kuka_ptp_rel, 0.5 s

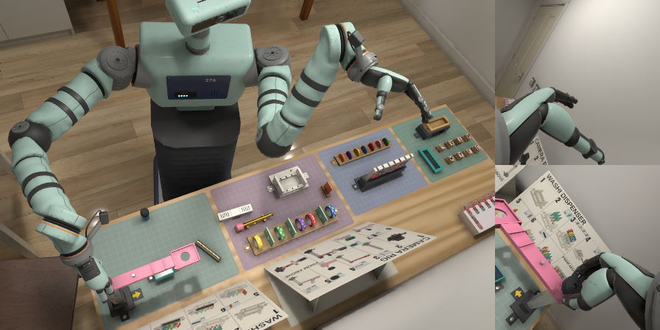R joints 83 61 -52 74 105 -80 28, 655 -258 256, 1 -2 -100, 91 42 0, 30, tips 12 18 105, 18 60 105, 3 60 105. L joints 105 8 33 110 -6 -122 99, 492 347 660, 99 -6 -12, -6 -100 -3, 81, tips 13 10 103, 18 -89 104, 3 -89 105. Torso joints 225. Base. Camera 854 -74 1172, -46 19 -87, 13 98 14

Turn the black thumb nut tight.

R: PTP_REL {A1 10.41, A2 -4.18, A3 -14.94, A4 3.72, A5 -11.17, A6 -21.78, A7 68.55}
R: GRIP(12.8)
R: SET_thumb({thumb_x 2.1, thumb_y 14.1, thumb_z -6.4})
R: SET_index({index_x -0.5, index_y -11.2, index_z -4.4})
R: SET_middle({middle_x -0.4, middle_y -6.7, middle_z -1.8})
